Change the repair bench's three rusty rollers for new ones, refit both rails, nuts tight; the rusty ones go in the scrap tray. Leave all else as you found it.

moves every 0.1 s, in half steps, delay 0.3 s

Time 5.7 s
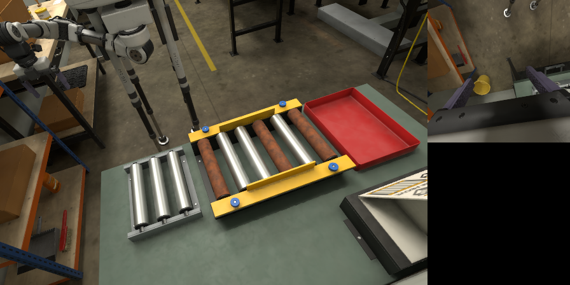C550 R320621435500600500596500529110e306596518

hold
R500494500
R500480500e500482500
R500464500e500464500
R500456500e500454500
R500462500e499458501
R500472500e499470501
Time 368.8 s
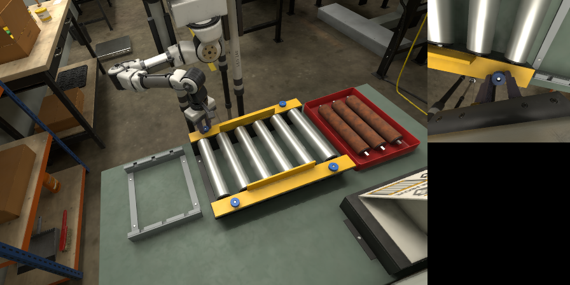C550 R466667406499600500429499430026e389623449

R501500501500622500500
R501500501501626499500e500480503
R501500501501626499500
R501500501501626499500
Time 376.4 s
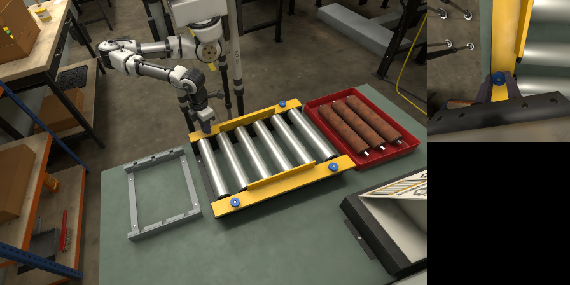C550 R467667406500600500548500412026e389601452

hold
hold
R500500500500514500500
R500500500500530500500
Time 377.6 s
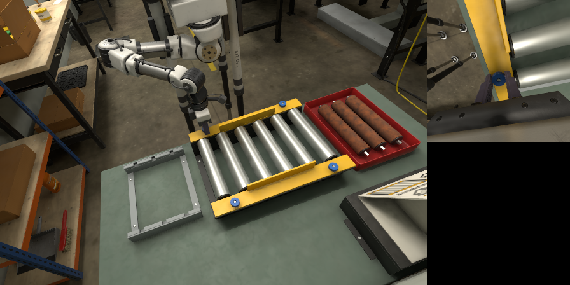C550 R467667406500600500528500404026e389600452

R499500501500504500510
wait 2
R500494500
R501466499e503478506
R500432497500500500534e507462510
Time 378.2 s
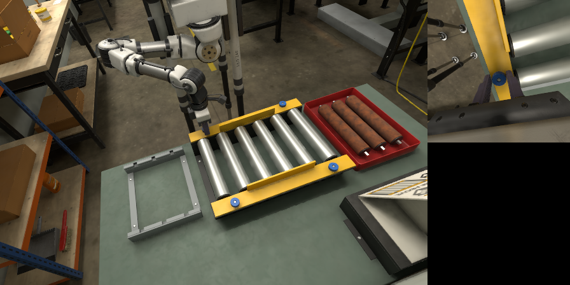C550 R467667406500600500526500404039e389600453

R499402499
R497388500501500501500
R497390500
R500402500
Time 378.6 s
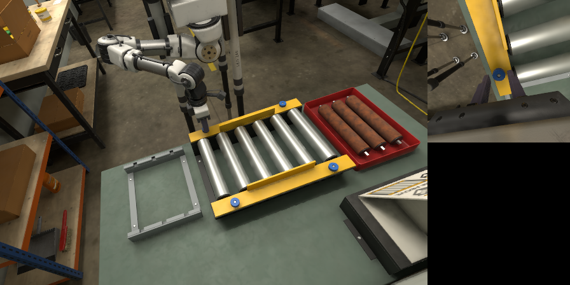C550 R467660406500600500526499403036e390596454

R500420500
R500440500e509474505
R500466500e507482504
hold
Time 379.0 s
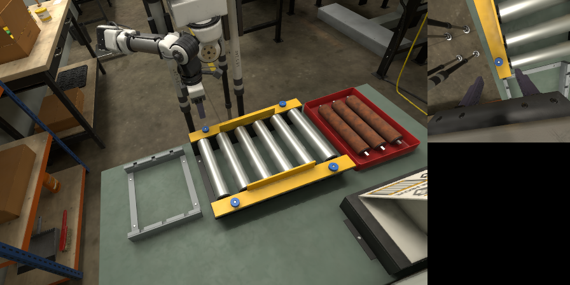C550 R467638406500600500526500403070e392587456

hold
hold
hold
hold
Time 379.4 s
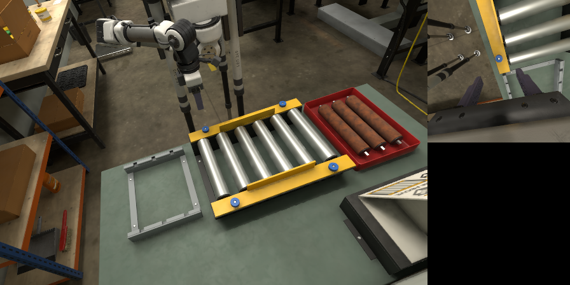C550 R467629406500600500526500403070e393584457

hold
hold
hold
hold
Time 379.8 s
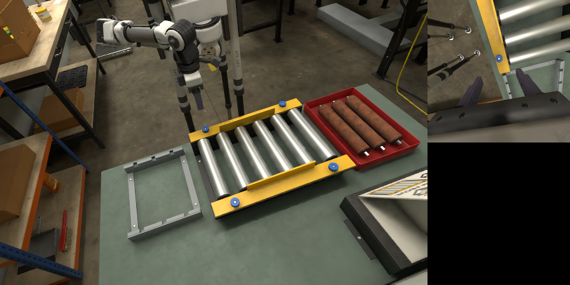C550 R467629406500600500526500403070e393584457

hold
hold
hold
hold
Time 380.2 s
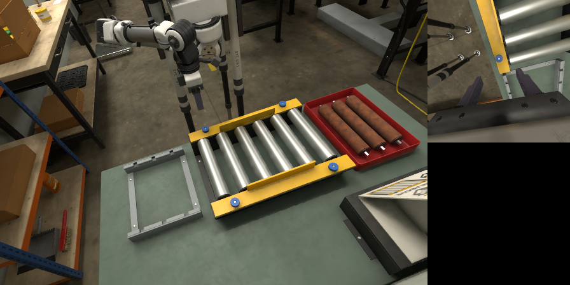C550 R467629406500600500526500403070e393584457

done
